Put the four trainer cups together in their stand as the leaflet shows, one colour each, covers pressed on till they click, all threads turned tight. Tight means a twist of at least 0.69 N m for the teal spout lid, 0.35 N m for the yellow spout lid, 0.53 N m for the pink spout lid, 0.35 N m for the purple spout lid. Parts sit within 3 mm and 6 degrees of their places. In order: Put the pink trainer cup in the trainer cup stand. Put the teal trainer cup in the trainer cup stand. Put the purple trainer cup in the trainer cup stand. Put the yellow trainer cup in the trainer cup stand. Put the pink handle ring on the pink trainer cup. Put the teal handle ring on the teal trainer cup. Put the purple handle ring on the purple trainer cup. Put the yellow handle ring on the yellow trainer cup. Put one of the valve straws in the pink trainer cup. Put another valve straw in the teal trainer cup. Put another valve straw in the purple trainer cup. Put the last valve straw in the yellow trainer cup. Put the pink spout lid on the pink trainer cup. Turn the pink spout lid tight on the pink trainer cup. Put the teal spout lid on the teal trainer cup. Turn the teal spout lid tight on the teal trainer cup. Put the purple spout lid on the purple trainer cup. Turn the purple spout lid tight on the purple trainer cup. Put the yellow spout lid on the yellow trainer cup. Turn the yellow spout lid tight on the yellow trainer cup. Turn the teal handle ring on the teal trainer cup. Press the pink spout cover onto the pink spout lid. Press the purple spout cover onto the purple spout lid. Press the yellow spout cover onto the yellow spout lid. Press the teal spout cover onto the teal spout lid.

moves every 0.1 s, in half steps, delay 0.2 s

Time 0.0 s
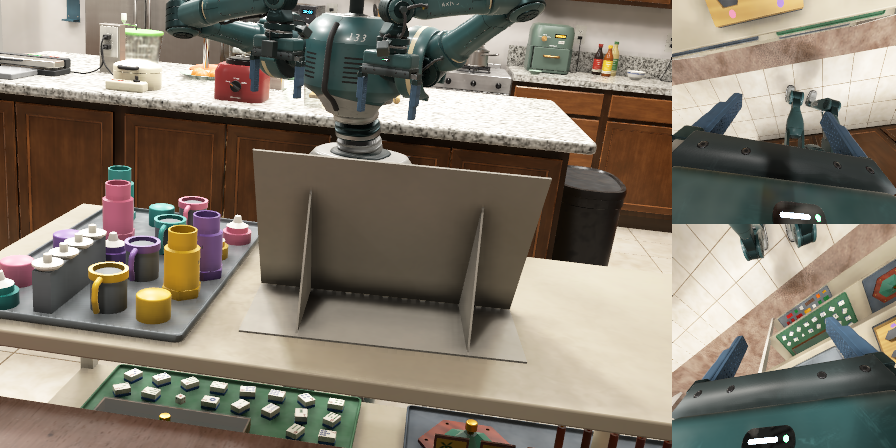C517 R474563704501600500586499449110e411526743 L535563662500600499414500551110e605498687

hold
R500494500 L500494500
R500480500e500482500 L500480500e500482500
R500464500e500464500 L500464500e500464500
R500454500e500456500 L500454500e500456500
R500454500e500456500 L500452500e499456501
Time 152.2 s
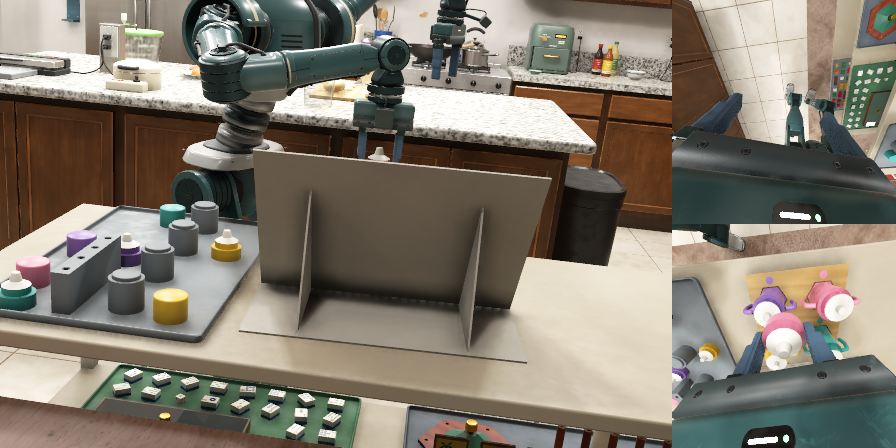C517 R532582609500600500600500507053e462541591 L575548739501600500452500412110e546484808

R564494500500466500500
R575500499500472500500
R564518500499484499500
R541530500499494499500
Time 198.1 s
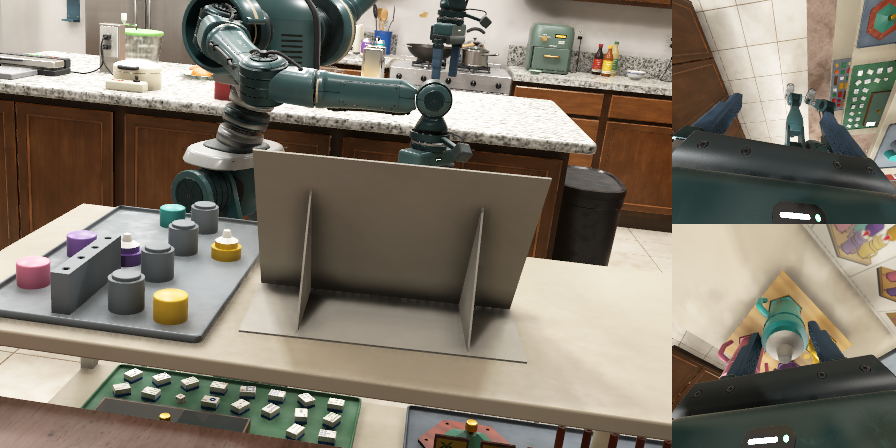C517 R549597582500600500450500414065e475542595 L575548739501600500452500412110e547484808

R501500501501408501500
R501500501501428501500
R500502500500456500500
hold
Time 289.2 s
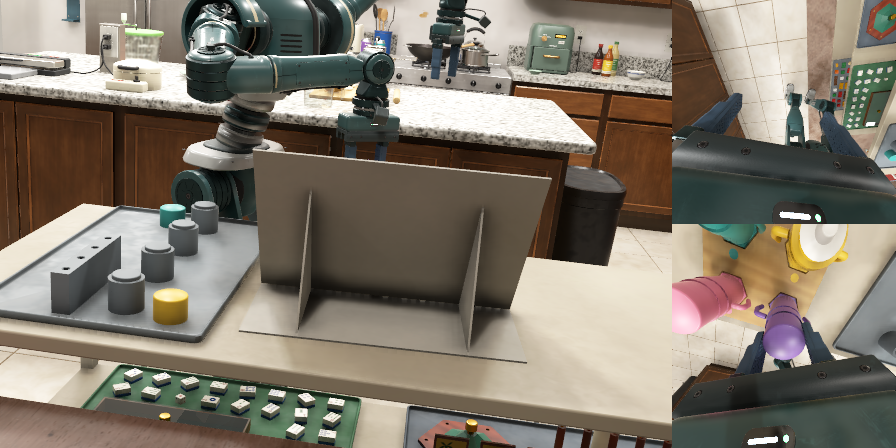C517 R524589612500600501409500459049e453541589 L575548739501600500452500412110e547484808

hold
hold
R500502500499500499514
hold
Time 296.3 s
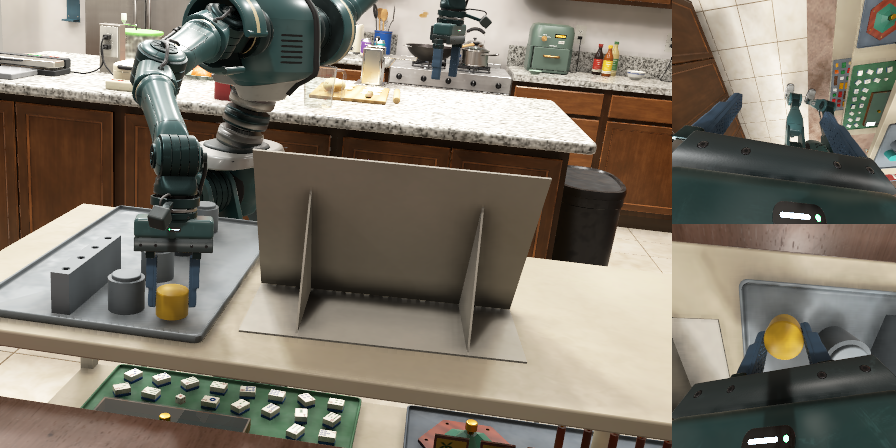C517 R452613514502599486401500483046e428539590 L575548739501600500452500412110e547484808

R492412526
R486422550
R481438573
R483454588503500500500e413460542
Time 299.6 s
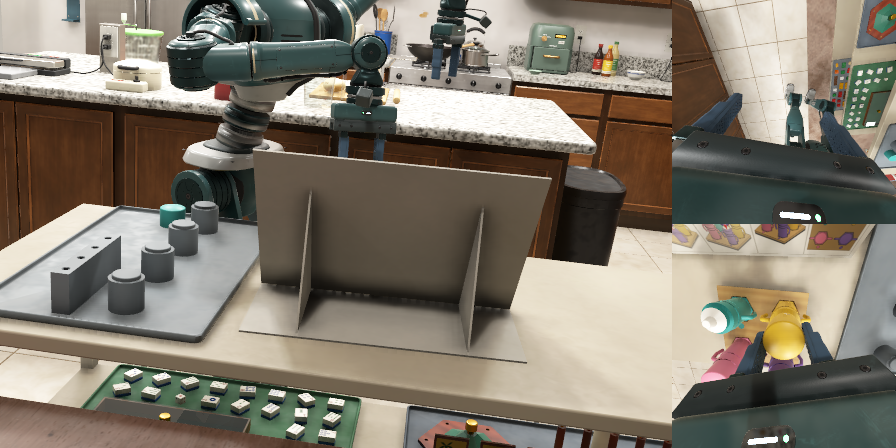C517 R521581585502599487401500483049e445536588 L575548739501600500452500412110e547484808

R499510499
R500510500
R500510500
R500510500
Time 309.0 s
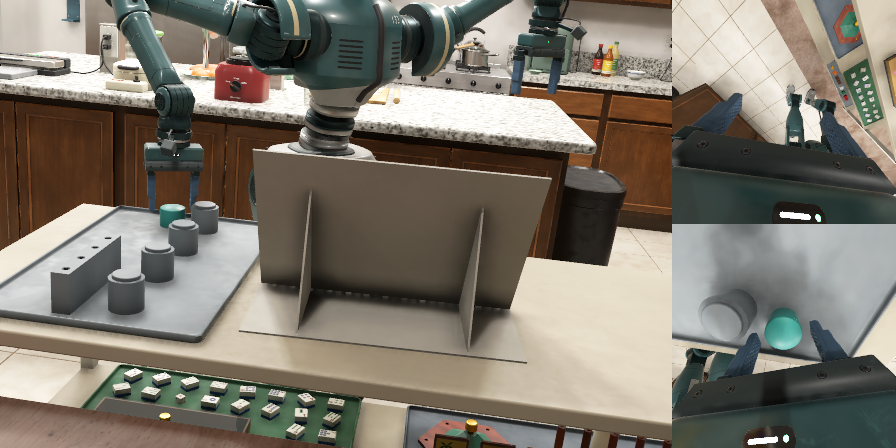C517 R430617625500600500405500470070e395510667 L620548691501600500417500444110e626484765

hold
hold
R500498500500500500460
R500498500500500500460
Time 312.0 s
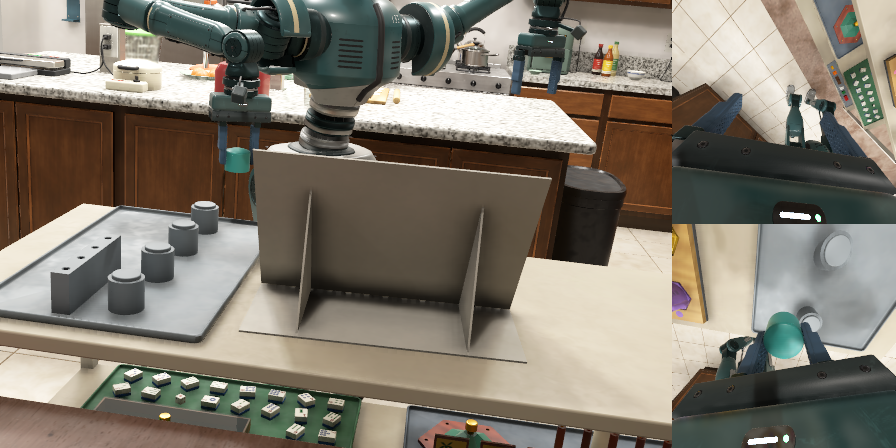C517 R468584611500600500405500470046e403522643 L620548691501600500417500444110e626483765

R595480464
R595478466
R595478466
R597478465
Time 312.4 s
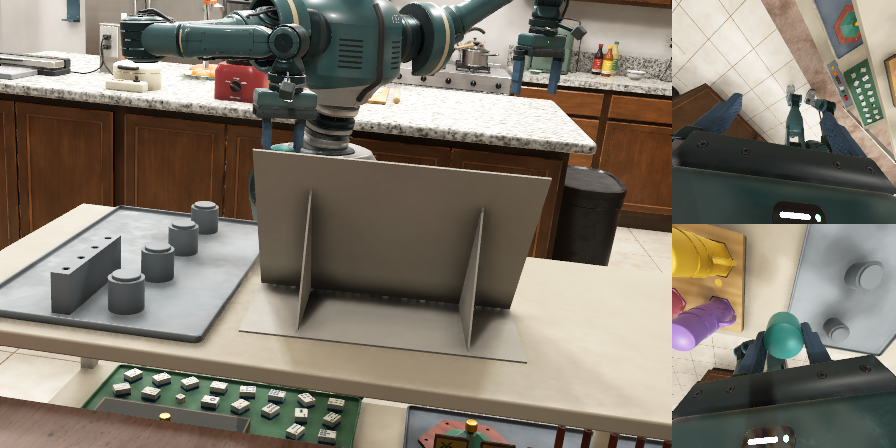C517 R490579604500600501405500470046e421535624 L620548691501600500417500444110e626483765

R597480465e595512449
R595480466e594486456
R594478465e592470464
R594478465e590470472
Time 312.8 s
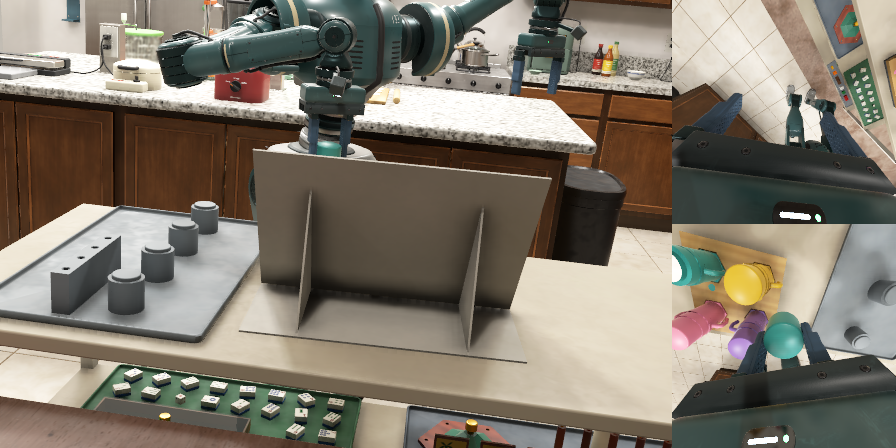C517 R511574596500600501405500470046e443538612 L620548691501600500417500444110e626484765

R595480466e591468479
R597482465e596470486
R594488465e597476493
R580510468
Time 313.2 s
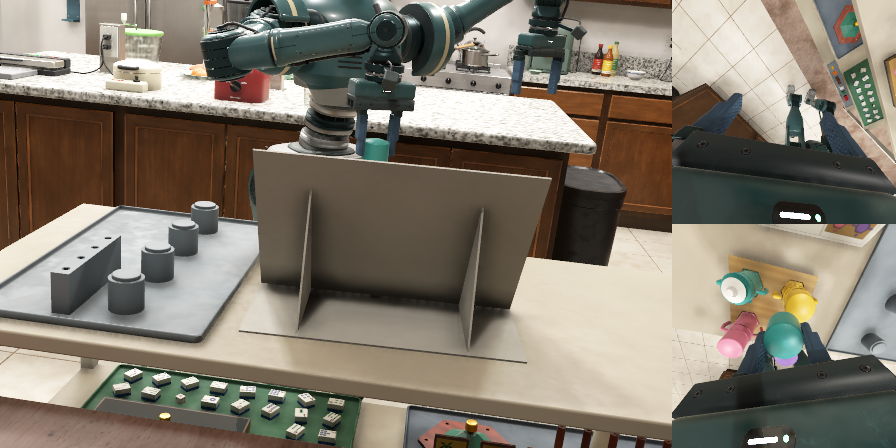C517 R532569589500600501405500470046e465531607 L620548691501600500417500444110e626483765

R563534474
R536552485
R513558493
R501544499
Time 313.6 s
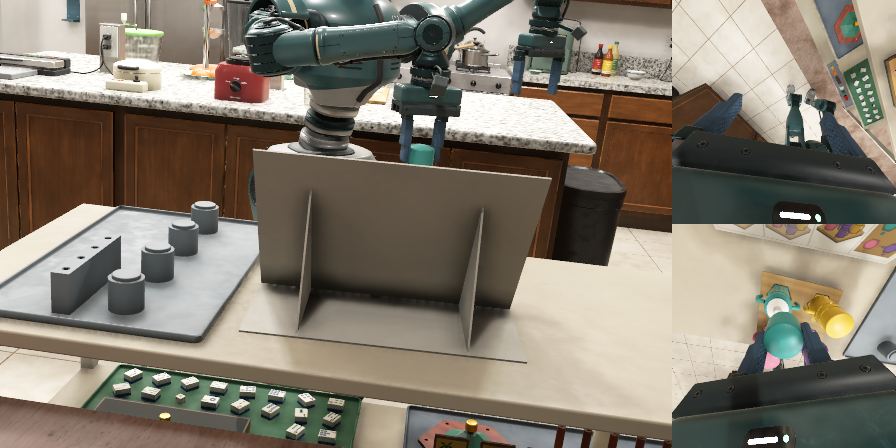C517 R549573583500600501405500470046e479531608 L620548691501600500417500444110e626484765

R497524500
R500510500
hold
hold
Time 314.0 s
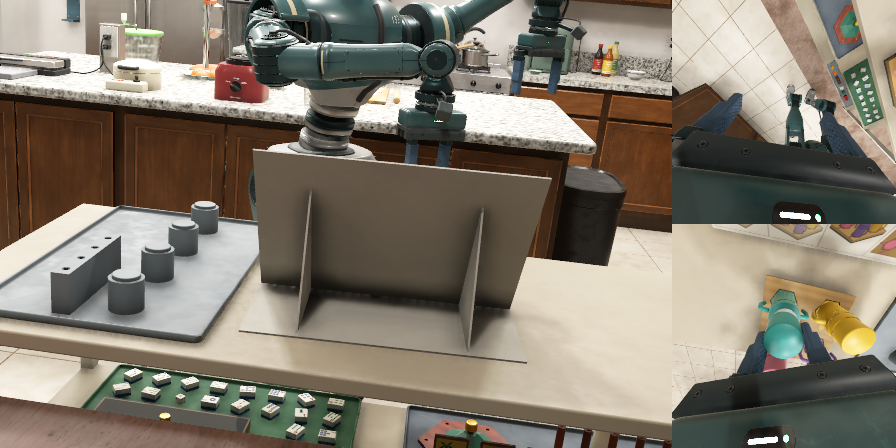C517 R549581582500600500405500470047e479534608 L620548691501600500417500444110e626484765

hold
hold
R497504500
R499508499499500501500
R499510499
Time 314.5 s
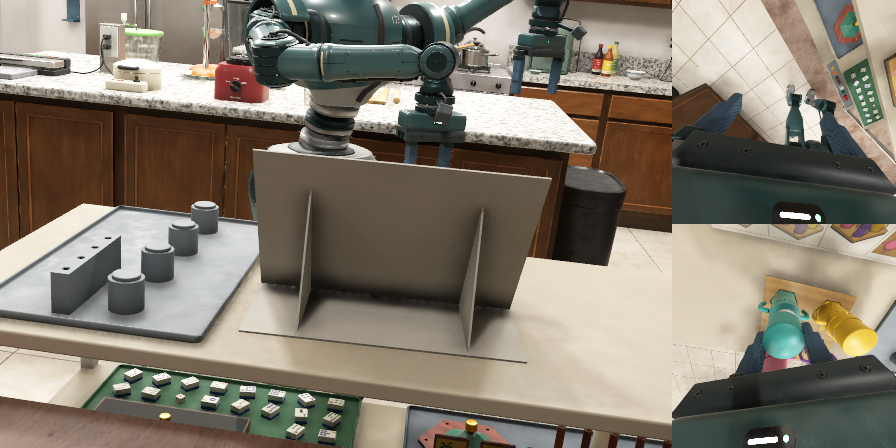C517 R549581582500600500405500470049e479534608 L620548691501600500417500444110e626484765

R500510500
R500512500
R500512500
R500510500
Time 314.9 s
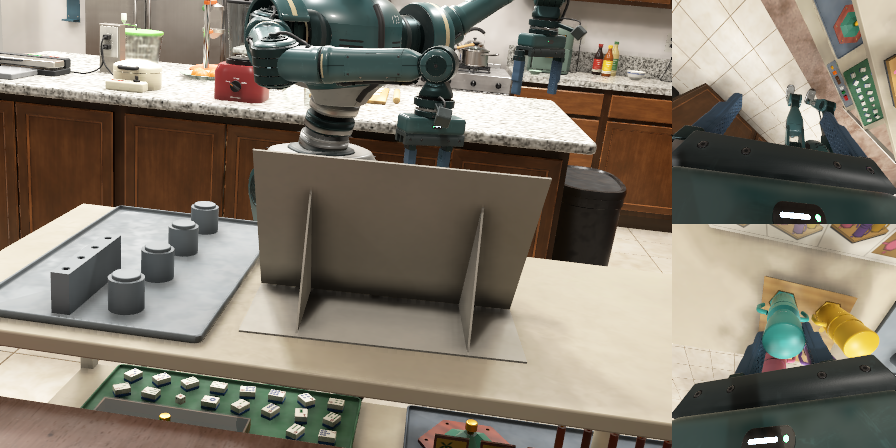C517 R549583582499600500405499470049e479535608 L620548691501600500417500444110e626484765

R500508500
R500510500
R500510500
R500510500
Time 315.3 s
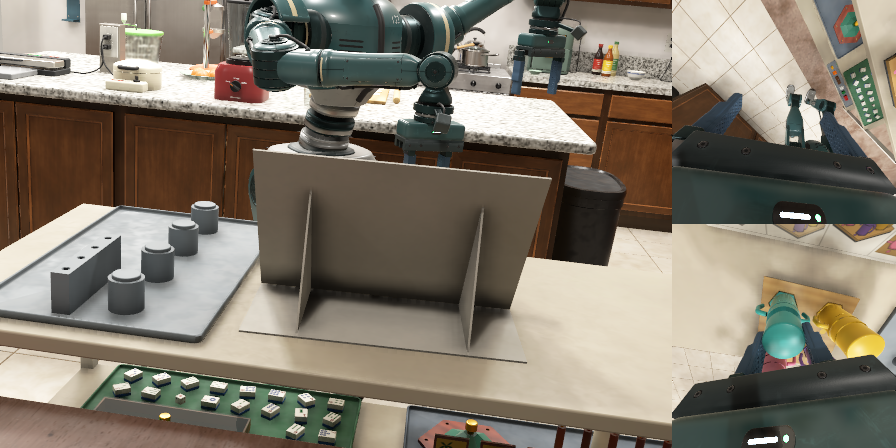C517 R549586582500600500405500470050e479536608 L620548691501600500417500444110e626484765

R500512500
R500510500
R500510500
R500510500
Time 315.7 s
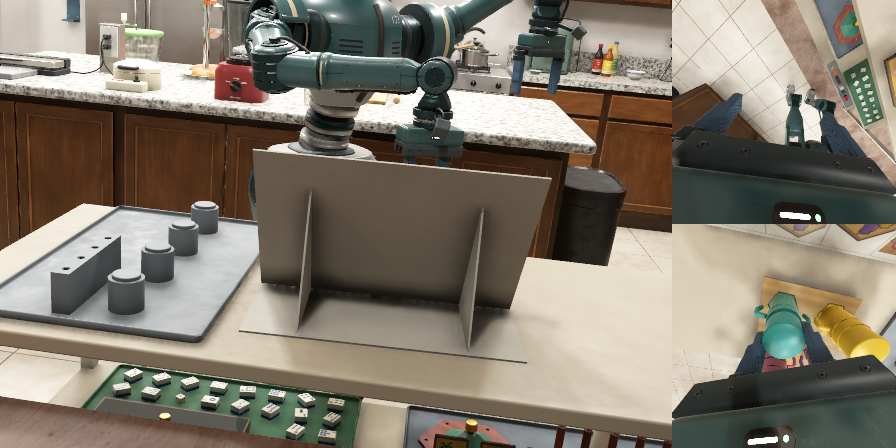C517 R549588582499600500405499470050e479537608 L620548691501600500417500444110e626484765

R500512500
R500516500
R500520500
R500526500
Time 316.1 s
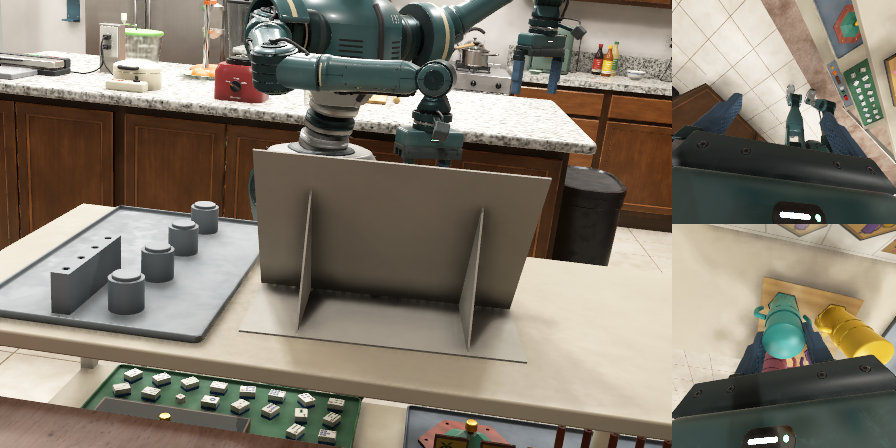C517 R549589582500600500405500470050e479538608 L620548691501600499417500444110e626484765

R500530500
R500532500
R501504496500500500514
hold
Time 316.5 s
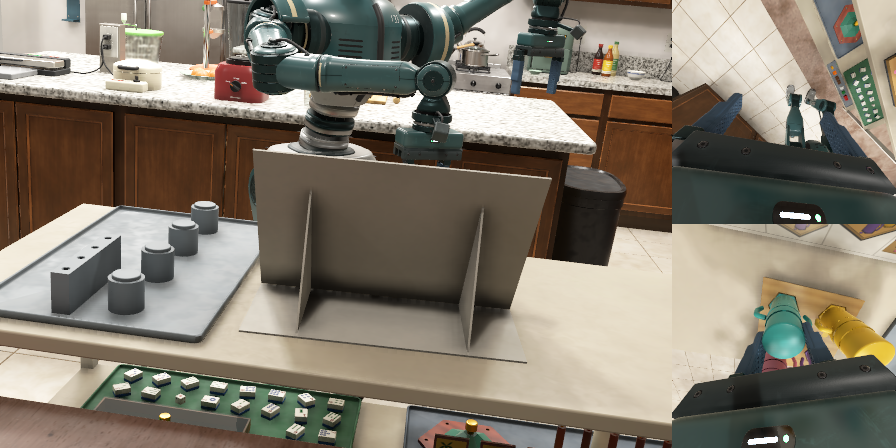C517 R549589582500600500405500470050e479538608 L619548691501600499417500444110e626484765

R501504499
hold
hold
hold
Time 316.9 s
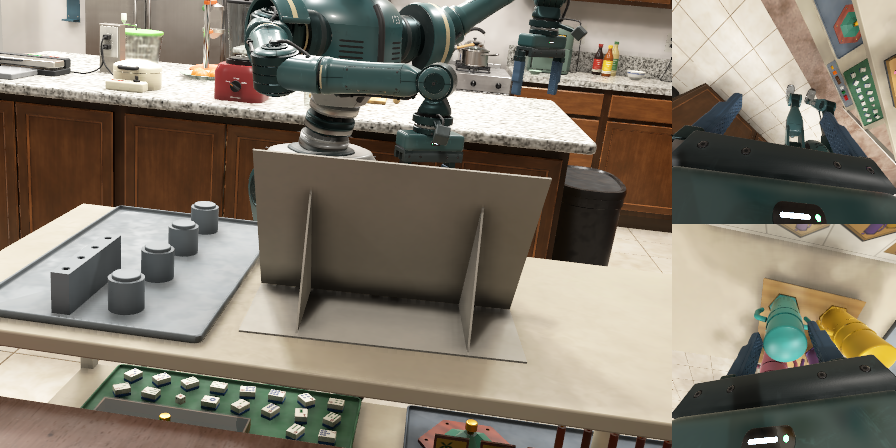C517 R549590582500600500405500470064e479538608 L620548691501600500417500444110e626484765

R500476497
R500450500500500500503
R500430500
R499420504501500501509
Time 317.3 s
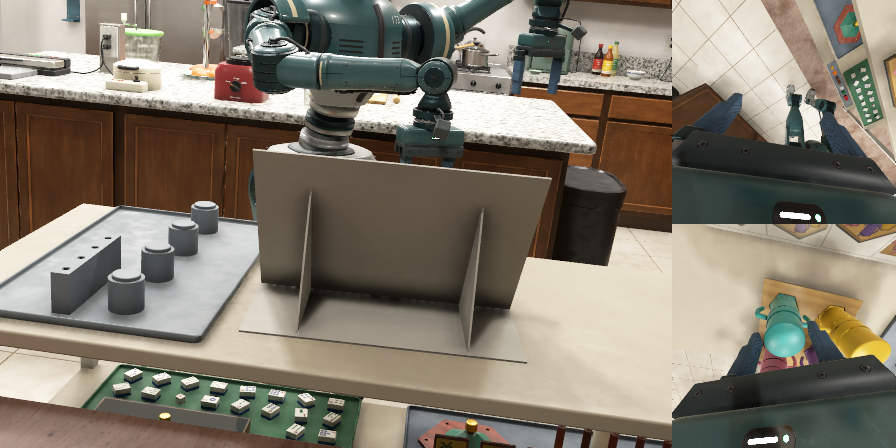C517 R549584582501600500405500470067e479536608 L620548691501600500417500444110e626484765

R495424520
R490436537500500500510
R483454556
R481470567500500500505e467476497 Le500500500
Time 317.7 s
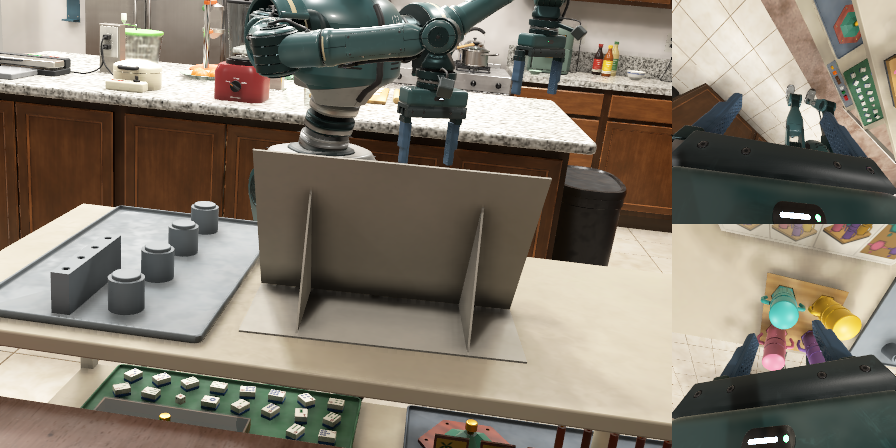C517 R548568586500600500405500470084e477529607 L620548691501600500417500444110e626484765

R485482557e474478498
R488490539e487488499
R495498520
hold
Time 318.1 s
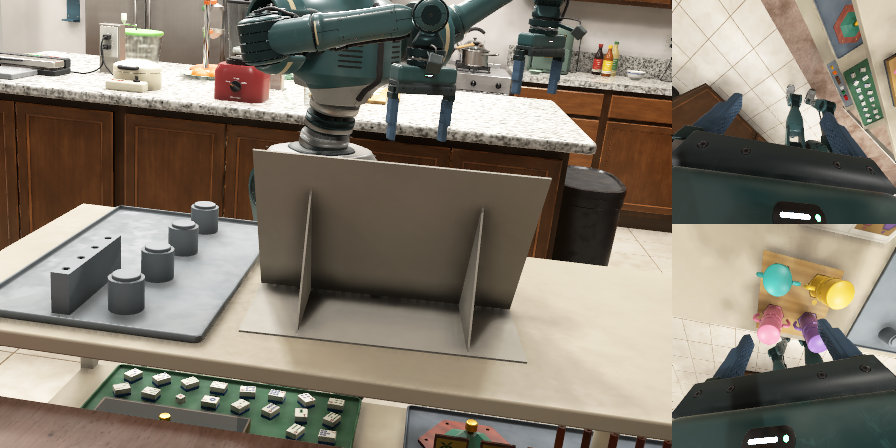C517 R545563598500600499405500470089e472525607 L620548691501600500417500444110e626483765

hold
hold
hold
hold
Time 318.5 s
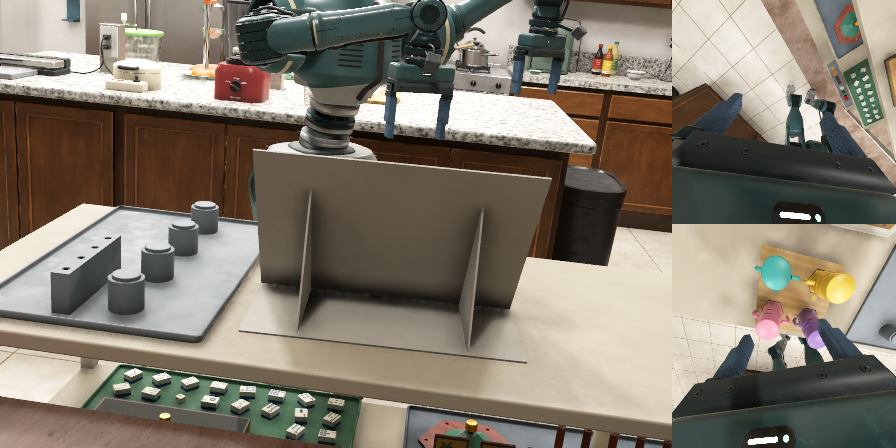C517 R545563599500600500405500470089e471525607 L620548691501600500417500444110e626483765

hold
hold
hold
hold
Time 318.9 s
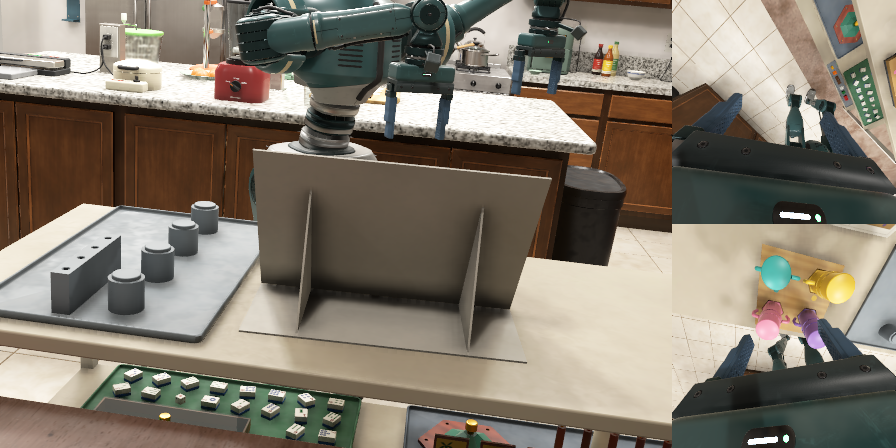C517 R545563599500600500405500470089e472525607 L620548691501600500417500444110e626483765

done
